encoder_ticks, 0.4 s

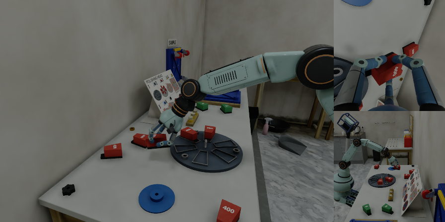R joints 9 19 82 24 37 -8, 661 -42 111, 53 14 -83, 82 -30 48, 38, tips 0 -15 145, 13 8 145, -44 24 148. Torso joints 87. Base. Camera 396 573 499, 31 -88 -36, -94 -34 0
2147,2264,2985,2322,2465,1955,38,0,-15,145,13,8,145,-44,24,148,87,0,0,2048

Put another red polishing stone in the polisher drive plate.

2294,2222,3096,2596,2546,1496,23,0,-11,143,6,11,142,-27,17,146,87,0,0,2048
